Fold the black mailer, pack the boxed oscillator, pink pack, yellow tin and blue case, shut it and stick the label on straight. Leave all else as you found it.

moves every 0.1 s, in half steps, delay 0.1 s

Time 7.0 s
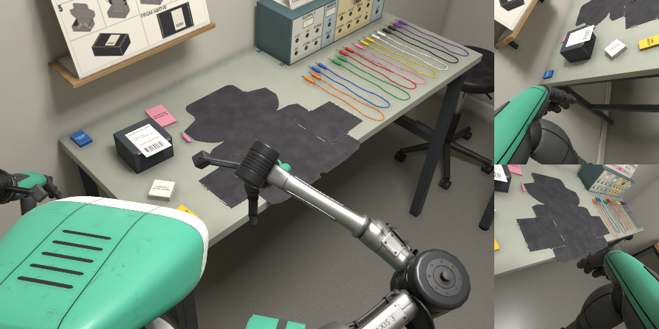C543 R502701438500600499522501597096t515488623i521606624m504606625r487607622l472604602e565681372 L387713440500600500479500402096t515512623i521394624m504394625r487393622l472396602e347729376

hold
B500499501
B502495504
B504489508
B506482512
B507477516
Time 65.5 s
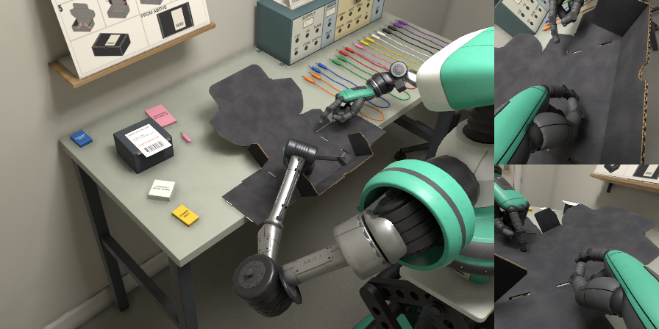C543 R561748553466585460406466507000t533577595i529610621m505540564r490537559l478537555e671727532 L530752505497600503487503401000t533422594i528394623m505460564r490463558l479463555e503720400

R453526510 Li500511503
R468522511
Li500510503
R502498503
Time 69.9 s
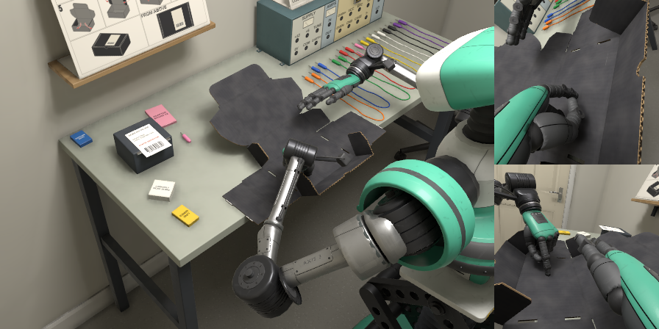C543 R558738550480581445412461475030t557603575i527643597m504654601r483645597l460623585e653726538 L530752504497600503487502401000t533422594i529389621m505460564r490463558l479463555e502720400

R555538562529508519500t499501500 Li500504501
R548538569530506518500
R533540580531498515500t501500500 Li500503501
R516540590531492512500t501500500 Li500505502
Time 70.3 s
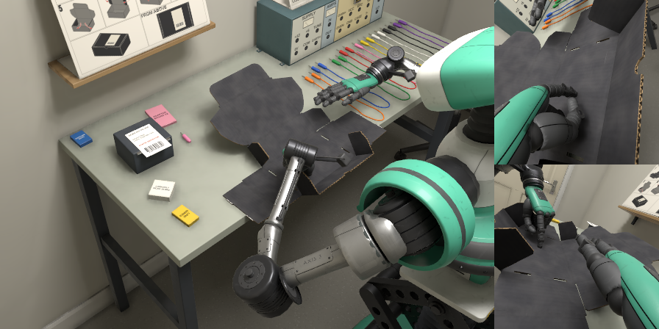C543 R569745563465586464416454471029t555604575i527643597m504653602r483645597l460623586e664727535 L530752504497600502487502401000t533422594i529387620m505460564r490463558l479463555e503720400

R501540593533486511500 Li500506502
R495540595531484509500
R493544586529484509500t499500500 Li500507502
R490548571525488507500t500500499 Li499508503
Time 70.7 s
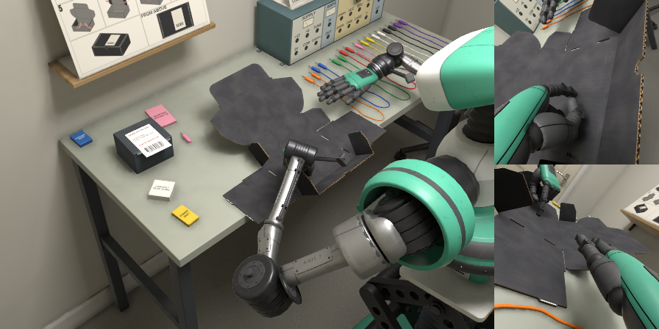C543 R570753582459589481423455455030t556604575i527643597m504653602r483645597l460623586e655724539 L530752504497600503487502401000t533422594i529387620m505460564r490463558l479463555e503720400

R486550542517492503500t499500500 Li499509503
R483548517
R487536502
R493518500
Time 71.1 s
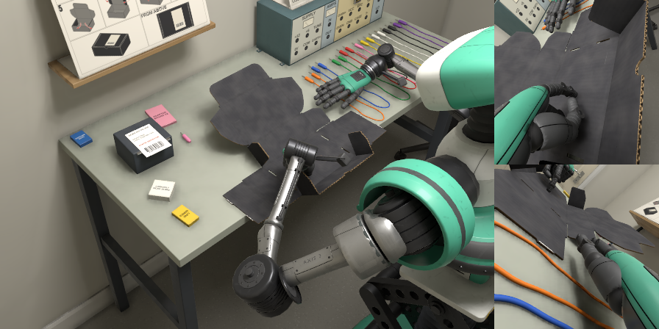C543 R568762592457590489427459445029t555604574i527643597m504653602r483645597l460623586e643721543 L530752505497600503487502401000t533422594i529388620m505460564r490463558l479463555e503720400

Rt501500500
Li499509504
hold
Li499510504
Ri500500499 Li499511504
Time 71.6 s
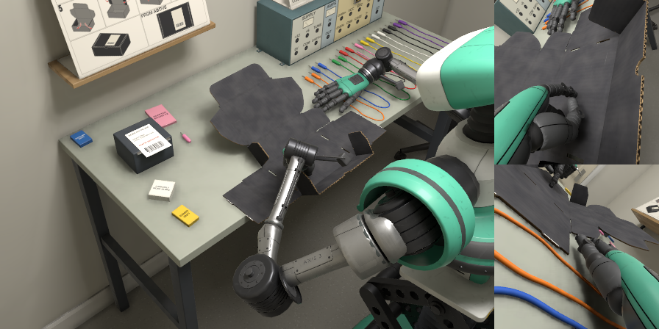C543 R567764592458590489427459445030t556604574i527643597m504653602r483645597l460623586e643721542 L530752504497600503487502401000t533422594i529388621m505460564r490463558l479463555e503720400

R499504506499500498500
R500506510499500496500 Li499512504
R499508513498500494500
R498508511
